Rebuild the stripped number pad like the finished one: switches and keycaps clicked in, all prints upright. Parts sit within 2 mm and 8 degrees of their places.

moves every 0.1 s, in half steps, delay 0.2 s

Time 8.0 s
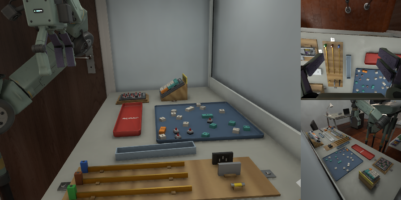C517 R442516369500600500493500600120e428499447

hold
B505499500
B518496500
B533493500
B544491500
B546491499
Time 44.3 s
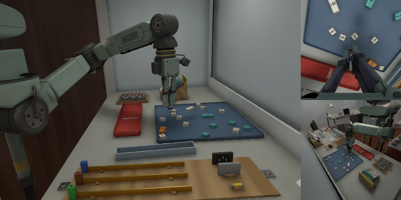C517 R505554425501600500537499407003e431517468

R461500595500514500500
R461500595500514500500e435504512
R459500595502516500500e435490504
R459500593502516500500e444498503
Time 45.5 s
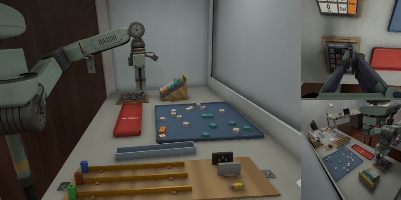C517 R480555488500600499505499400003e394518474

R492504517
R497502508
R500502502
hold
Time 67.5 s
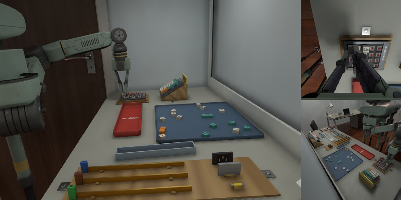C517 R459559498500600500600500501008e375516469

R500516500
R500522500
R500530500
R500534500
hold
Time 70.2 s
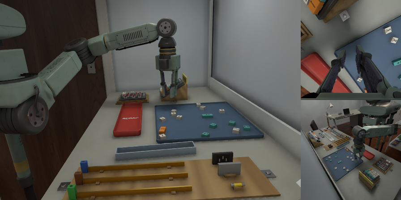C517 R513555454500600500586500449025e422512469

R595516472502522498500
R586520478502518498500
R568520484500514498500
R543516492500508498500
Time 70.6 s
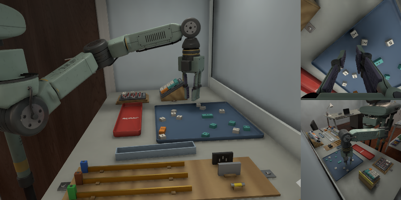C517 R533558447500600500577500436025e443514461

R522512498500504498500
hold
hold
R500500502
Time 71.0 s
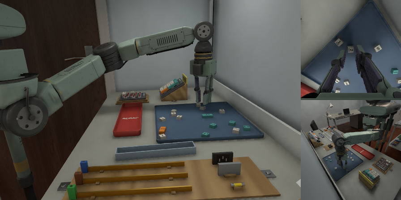C517 R542561445500600500573500431025e453517455

hold
R500502502
R500508502500498500500
R500516502500496500500
R500520502
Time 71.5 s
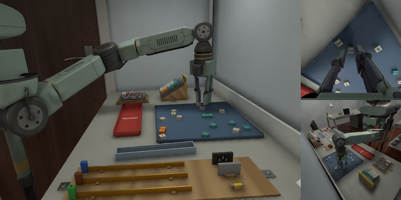C517 R542561445501600500573500432025e453517456

R500520500
R500514500
R500508500
hold
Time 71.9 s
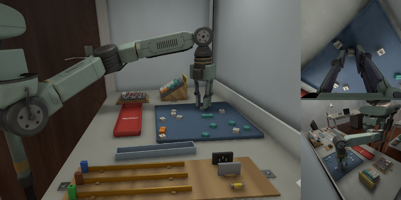C517 R542565445500600500574500433025e453519456

hold
R500500500500500500475
hold
hold
hold
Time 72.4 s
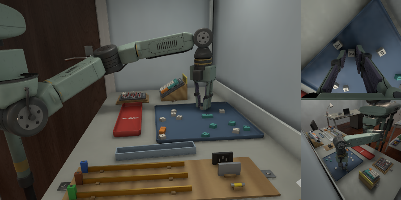C517 R542566445500600500574500433025e453519457

hold
hold
hold
hold
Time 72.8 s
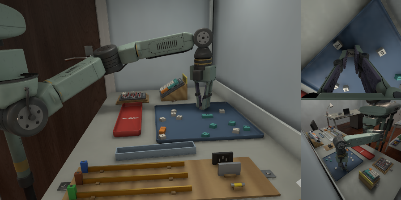C517 R542566445500600500574500433016e453519457

R500486500
R500474500
R492468501500498500500
R478468504500496500500
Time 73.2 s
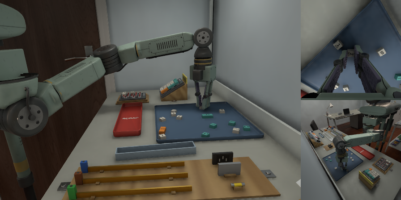C517 R542565446500600500574500433016e453519457

R451470512500488500500
R424474519500482502500
R405482528500478502500
R395490533500474502500
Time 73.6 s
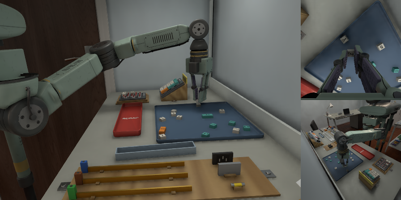C517 R536558447501600500577500436016e448515458

R394496539498474502500
R396498545498474502500
R399500551498474502500e399502525
R403500555500474502500
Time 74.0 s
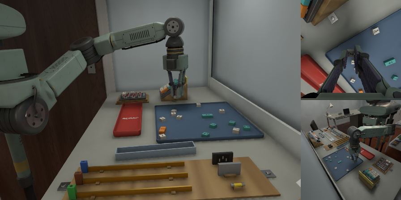C517 R515555454501600501587500451016e426511467

R404502562500474502500
R408500564500474502500
R411500570500474502500
R417502575500474500500
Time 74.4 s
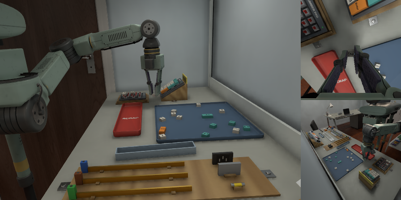C517 R493555466501600500595499469016e404511471

R423506577500474500500
R427506578500476502500
R437508571500480502500
R453508558500484500500
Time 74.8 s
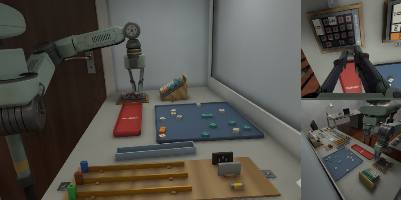C517 R475556482501600500599499489016e386512470

R473506536
R488504519502496500500
hold
R500500502
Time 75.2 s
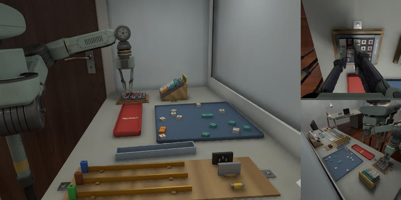C517 R464557495501600499600499500016e379514470

R500500500
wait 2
R500504498
R500508498500502500500
R500512500
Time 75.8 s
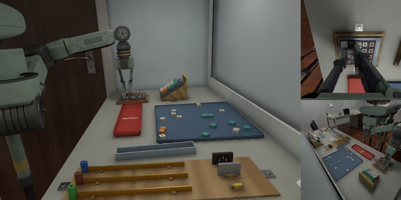C517 R464557496501600500600499501016e379514469

R500512500
R500510500
R500504500500500500510
R500502500500500500506
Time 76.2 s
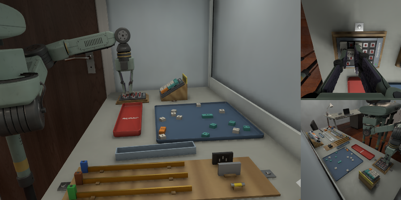C517 R464560496500600500600500501016e378515470

hold
R500502500
hold
hold
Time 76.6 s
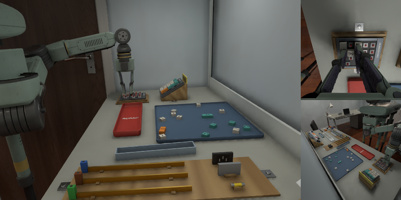C517 R464560496501600501600499500022e378515470

R500498500
R500494500
R500494500
R500496498
hold
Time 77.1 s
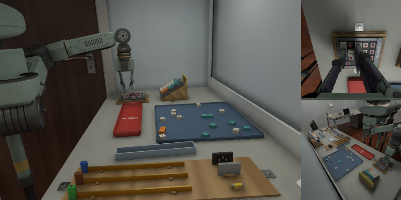C517 R464559496500600500600500501022e378515470

R500500500500500500486
hold
hold
hold
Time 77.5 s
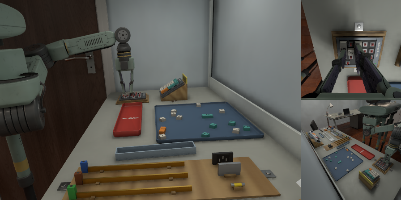C517 R464559496501600500600499501022e378515470

hold
hold
R500506500
R500516500
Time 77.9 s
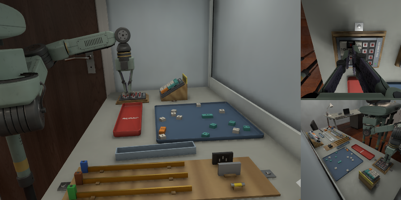C517 R464559496501600500600499501006e378515470

R500522500
R500528500
R500534500
R500534500498500502500
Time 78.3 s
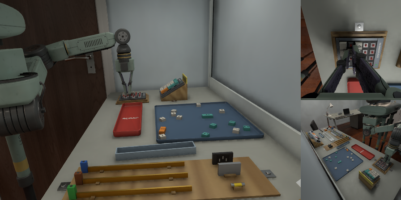C517 R464560496501600501600499500006e378515470

hold
hold
R500512500
R500492500
R505484492498502502500
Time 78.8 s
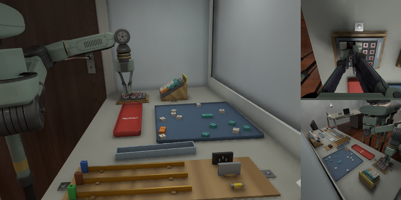C517 R464560496501600501600499500006e378516470

R510480481500508500519
R524484456500518500500
R537488429500528500500
R546490412500536500500e530498507
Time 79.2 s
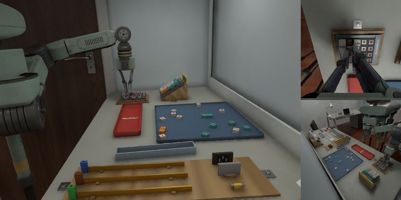C517 R465558494500600500600500498006e379514470

R549494406500540500500
R551498402500540500500
R553500398500540500500
R553500400498540500500
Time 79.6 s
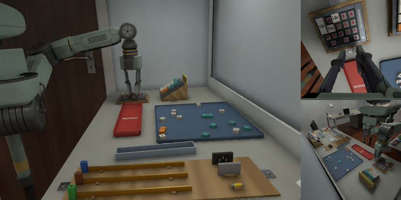C517 R474556476500600500596500473025e385513471

R551500400498542500500
R551502404500540500500
R551504402500540500500
R551510402498540500500
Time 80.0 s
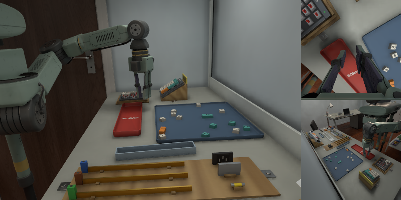C517 R485555453500600500583500444025e398511471

R549516406498536500500
R544518416498530500500
R534518435500524498500
R522516462500514498500
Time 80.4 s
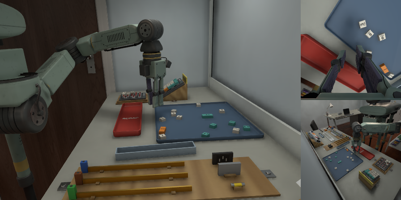C517 R496558432500600500563501422025e416511470

R510512481498506500500
R503506494498502500500
hold
R500500500
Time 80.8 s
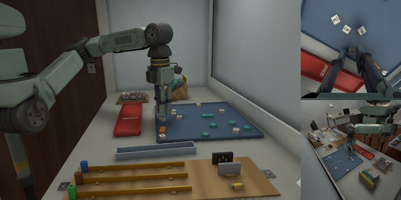C517 R501561422500600501553501415025e425511468

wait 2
R502506500
R502514500500502500500
R502520500
R500520500
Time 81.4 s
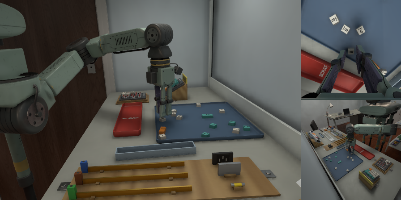C517 R502562421500600500553500415025e425512468

R500514500
hold
R500502500
R500500500500500500475
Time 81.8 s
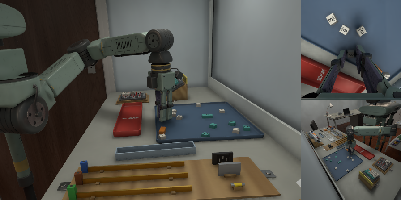C517 R502566421500600500552500414025e425514469

hold
hold
hold
hold
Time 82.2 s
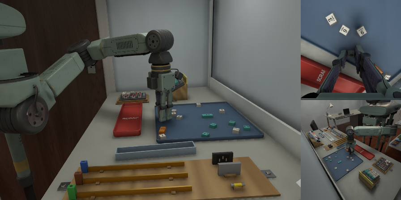C517 R502566422500600500552500414017e425514469

hold
hold
hold
R500488500
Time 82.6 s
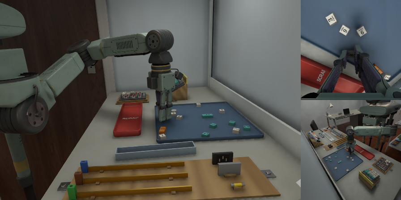C517 R502566422500600500552500414016e425514469

R498476502
R495468508500498500500e492494499
R492466519500492500500
R484470545500482500500
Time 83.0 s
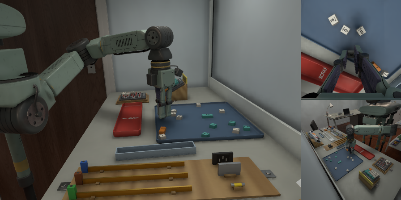C517 R501562422500600500552500415016e425512468

R473474572500470500500
R464480591500464500500
R461488599500460500500
R461496601500458500500
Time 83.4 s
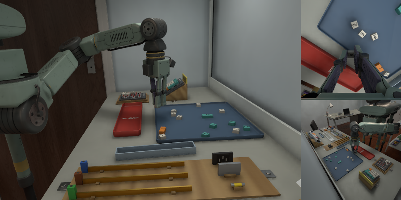C517 R497556434500600500565500424016e417511469

R461500599502460500500
R461500601502460502500
R463500597500460502500
R461500601500458500500
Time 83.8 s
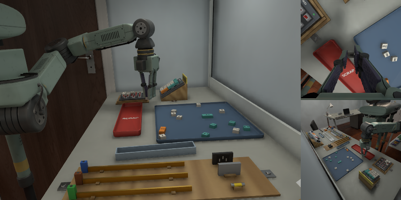C517 R489555456501600500585499448016e402511471

R461502599502460500500
R461504601502460500500
R463506597502462500500
R468508581502470500500
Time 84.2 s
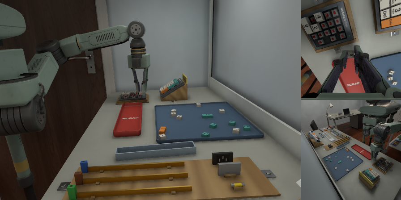C517 R480555478500600500597500477016e393511471

R474508568502476500500
R484506543500484500500e494512503
R492506519
R497504506502498500500
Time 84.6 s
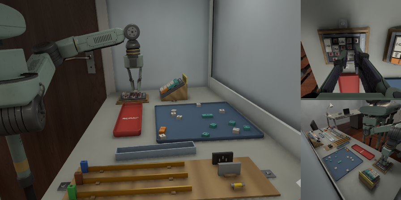C517 R474556495500600500600500499016e388512471

R500500502
hold
hold
R502504498
R502508500
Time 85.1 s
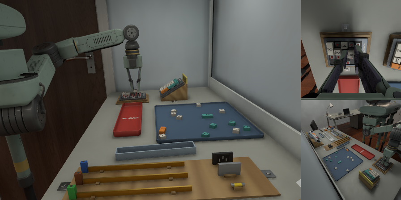C517 R473557497500600500600500501016e388514471

R500512500
R500514500
R500510500
R500506500500500500510
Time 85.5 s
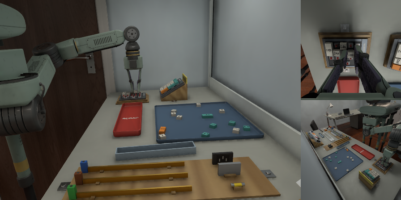C517 R473559497500600500600500501016e388514472

R500502500500500500506
hold
hold
hold
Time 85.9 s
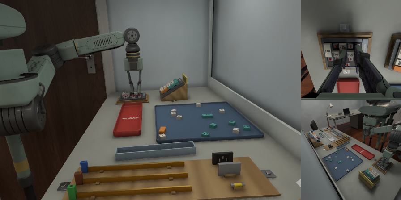C517 R474560497500600500600500501021e388515472

hold
R500496498
R500492498
R500494496
R500498496
hold
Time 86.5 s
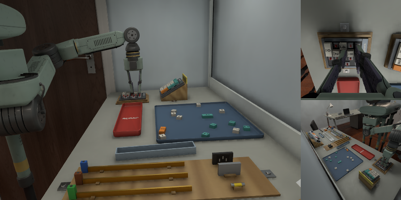C517 R474559496500600500600500501022e388515472

hold
R500498500500500500486
hold
hold
hold
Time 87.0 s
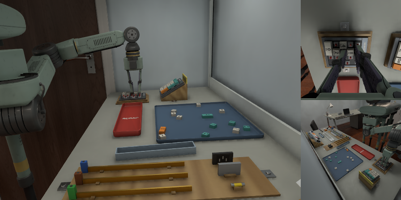C517 R474559496500600500600500501021e388514471

hold
hold
R498506500
R500516500
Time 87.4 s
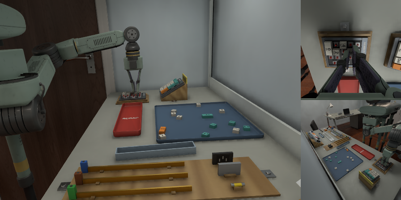C517 R474559496500600500600500501006e388514471

R500524500
R500528500
R500532500
hold
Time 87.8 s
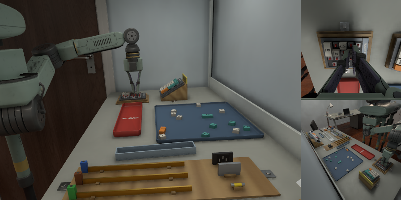C517 R473560496501600501600499501006e387515472

R500532500
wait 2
R500512500
R500492498
R503482492
R506478480500502500519
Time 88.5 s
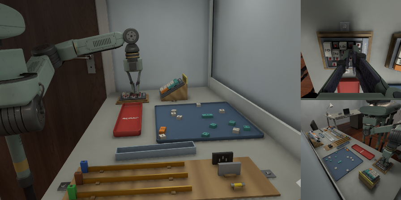C517 R473560496501600501600499501006e387515472

R516484457
R526490436500502500500
R539492423e526492500
R552494418500504500500e545514512
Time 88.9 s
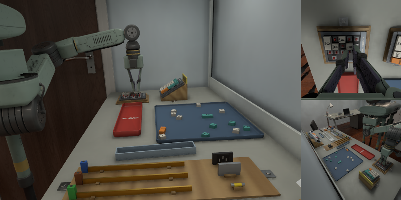C517 R475557491500600500600500500012e388513471

R563498423e561514512
R571500430498504500500e570504504
R576500441
R583500445498504500500
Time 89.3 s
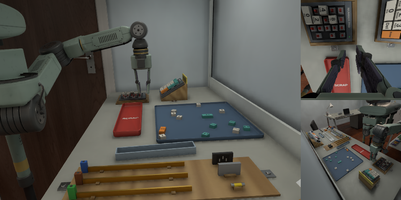C517 R486555474500600501600500498025e397513472

R589500454
R590500460500504498500
R591502468
R595504472500502498500
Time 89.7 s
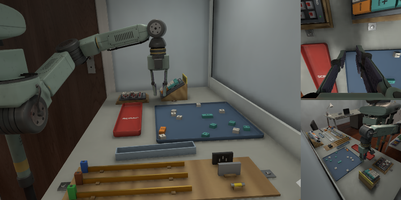C517 R504555461499600500600501495025e416512470

R597508477500504498500
R592514482
R581520489502502498500
R567520492
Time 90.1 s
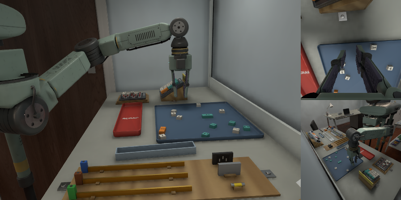C517 R524556455500600499600500493025e436513464

R541516496500502498500
R520512500
hold
hold
